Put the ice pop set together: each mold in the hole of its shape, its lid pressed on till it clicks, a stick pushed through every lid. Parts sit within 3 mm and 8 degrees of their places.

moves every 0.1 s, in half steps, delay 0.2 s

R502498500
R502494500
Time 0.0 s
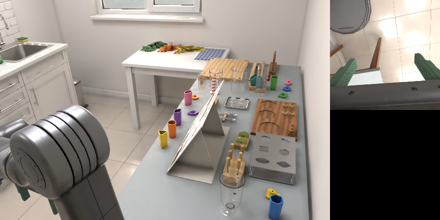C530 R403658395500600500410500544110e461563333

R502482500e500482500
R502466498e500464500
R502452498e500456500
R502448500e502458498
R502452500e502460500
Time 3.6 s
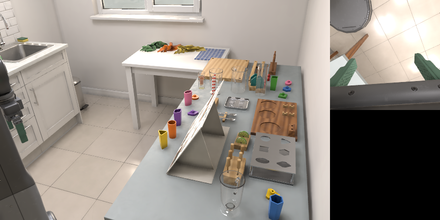C530 R363637461500600500429500571110e395542385

B499574460
B499573460
B498573461
B498572462
B498570462
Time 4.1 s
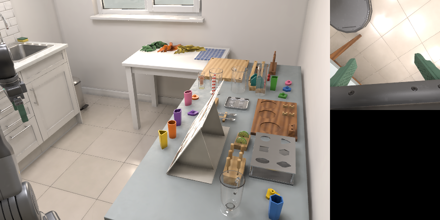C530 R353637495500600500441500581110e373542415

B499568463
B499565465
B498563466
B498560468
B498556470
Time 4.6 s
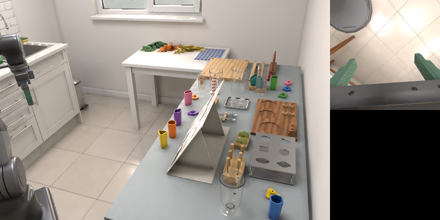C530 R347637527500600500453500588110e357542445

B499552472
B499548473
B498544476
B498539479
B499535482
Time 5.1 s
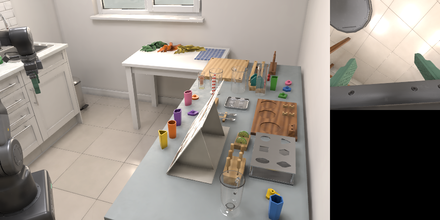C530 R347637552500600500463500593110e347542468

B499530484
B499524487
B499518490
B499513493
B499508495
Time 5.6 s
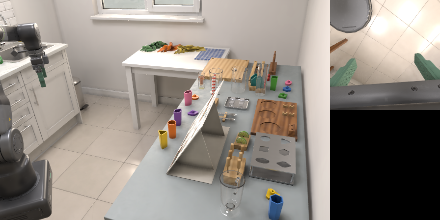C530 R347637567500600500468500595110e343542482

B501504497
B505504494
B512509487
B519515478
B527521470
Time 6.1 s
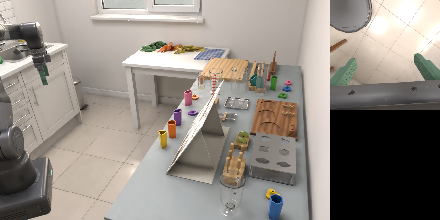C530 R350636570500600500471500596110e345542486

B534526463
B539530456
B544533450
B549536445
B552539442
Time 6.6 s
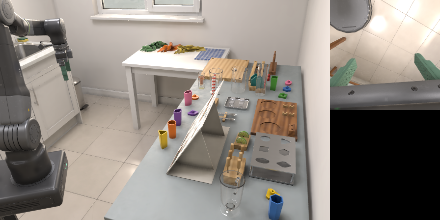C530 R378637585500600500484500599110e364542503

B554540439
B556541438
B556540438
B554539440
B551538442
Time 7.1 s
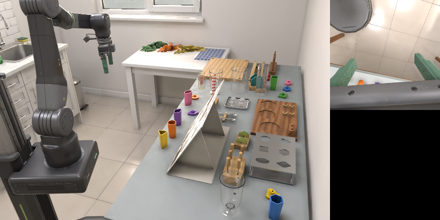C530 R430637599500600500507500600110e398542523

B548536446
B544533451
B539530456
B533525463
B526520471
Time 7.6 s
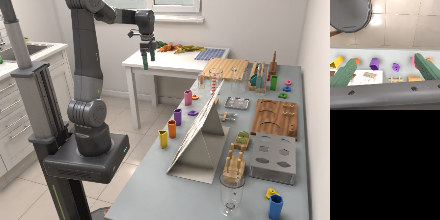C530 R479637601500600500527500596110e430542533

B519515479
B511509486
hold
hold
hold
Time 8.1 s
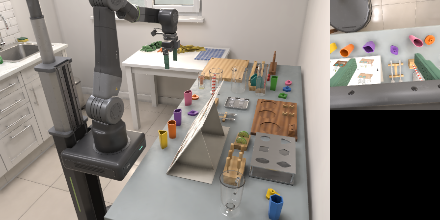C530 R499637599500600500535500594110e442542535

hold
hold
hold
hold
R504498504500494500460
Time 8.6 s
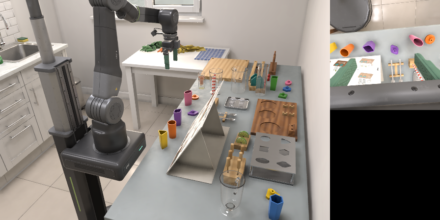C530 R499637599500600500535500594110e442542535

R512502514500486500460
R518520522500478500460
R522540526502472500500
R526552532502468500460
R526560534500466500473
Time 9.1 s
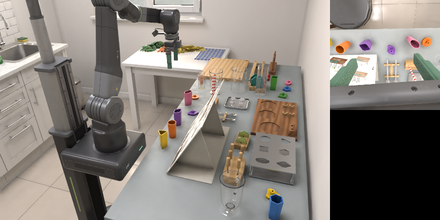C530 R501640603500600500523501597085e446544541

R526564536500466500500
R528562536502466498500
R528562536502466498500
R528562536500464500500
R528562536500464500500
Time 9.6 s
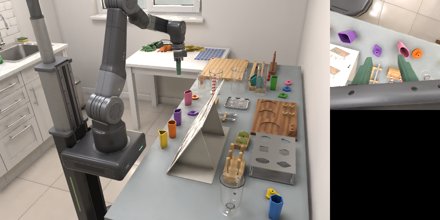C530 R509657613500600500491500600047e455552556

R528562536502466500500
R526560534502466500500
R526558532500468498500
R522556528500472498500
R516552522502478500500
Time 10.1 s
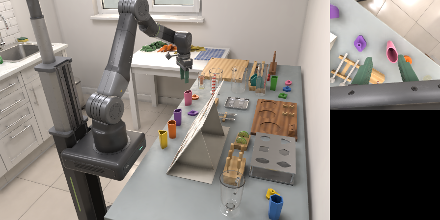C530 R517674624499600500459500591047e464563570

R512542514502486500500
R506530508500492500500
R502514504500496498500
R500504500
hold
